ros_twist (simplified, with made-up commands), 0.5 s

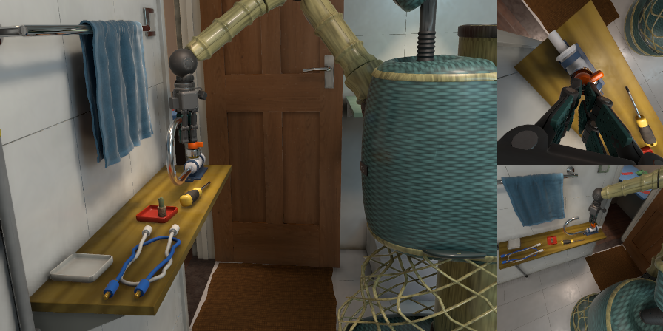R 688 -285 128, 1 1 -100, -45 89 0, 8. Base. Camera 573 1246 457, -5 -96 -27, -100 6 -4

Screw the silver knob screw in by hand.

twist: {linear: {x: -0.003, y: -0.029, z: 0.002}, angular: {x: 0.02, y: -0.02, z: -2.15}}
gripper: {position: 0.000}
cmd_vel: {linear: {x: 0.000, y: 0.000}, angular: {z: 0.000}}
